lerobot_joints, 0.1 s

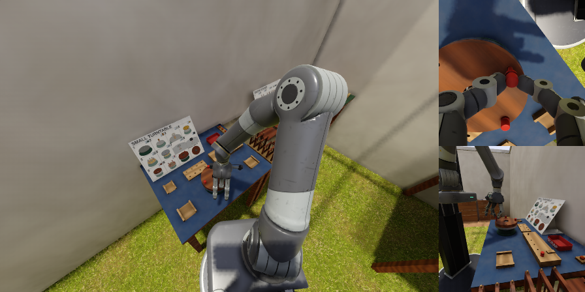R joints 19 29 38 133 -41 37 -135, 411 99 942, -7 0 -100, -98 19 7, 10, tips 0 -18 175, 30 93 177, 0 15 177, -30 93 177. Torso joints 836. Base. Camera 18 150 1703, 66 -6 -75, -9 -100 0
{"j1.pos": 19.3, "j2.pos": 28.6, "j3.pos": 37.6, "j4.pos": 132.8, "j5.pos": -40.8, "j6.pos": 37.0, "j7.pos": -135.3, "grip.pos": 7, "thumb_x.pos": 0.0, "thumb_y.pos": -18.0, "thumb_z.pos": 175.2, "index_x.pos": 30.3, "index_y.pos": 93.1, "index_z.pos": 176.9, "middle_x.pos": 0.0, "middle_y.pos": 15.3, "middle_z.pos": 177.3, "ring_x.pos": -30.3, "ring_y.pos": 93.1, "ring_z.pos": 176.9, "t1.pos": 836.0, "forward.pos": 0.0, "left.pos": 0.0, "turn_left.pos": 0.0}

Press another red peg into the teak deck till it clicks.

{"j1.pos": 18.7, "j2.pos": 29.2, "j3.pos": 36.9, "j4.pos": 132.8, "j5.pos": -41.4, "j6.pos": 36.3, "j7.pos": -134.5, "grip.pos": 0, "thumb_x.pos": 0.0, "thumb_y.pos": -6.5, "thumb_z.pos": 170.7, "index_x.pos": 30.3, "index_y.pos": 92.9, "index_z.pos": 176.9, "middle_x.pos": 0.0, "middle_y.pos": -3.6, "middle_z.pos": 169.2, "ring_x.pos": -30.3, "ring_y.pos": 92.9, "ring_z.pos": 176.9, "t1.pos": 836.0, "forward.pos": 0.0, "left.pos": 0.0, "turn_left.pos": 0.0}
